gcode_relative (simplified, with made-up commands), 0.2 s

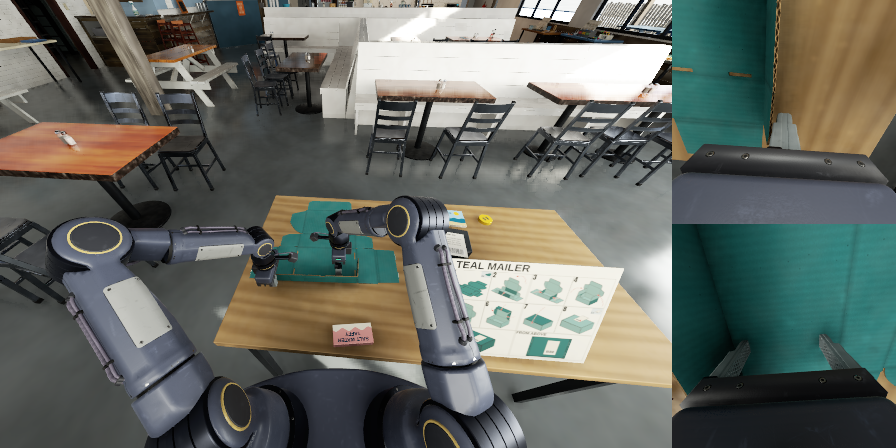R 546 -9 15, 0 0 -100, 100 -3 0, 100. L 447 217 41, 0 0 -100, -100 3 0, 0. Base. Head 0 46. Camera 51 1 744, 70 0 -72, 0 -100 0

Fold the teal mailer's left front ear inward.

T2 G91 G1 X28.3 Y1.7 Z10.2
